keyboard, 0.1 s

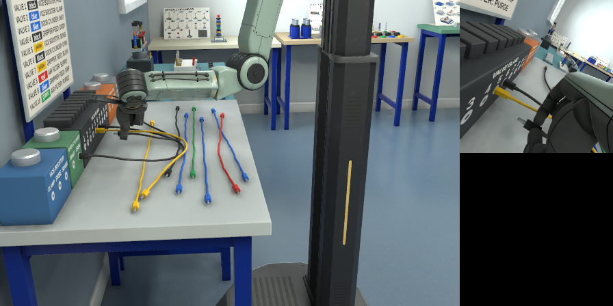R -320 457 1404, -19 96 23, -3 -24 97, 0, tips 23 41 129, 24 67 131, 8 54 75, -14 52 67. Base. Camera 1357, 0 35 94, 100 1 0

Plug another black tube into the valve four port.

> a7 q1 x1
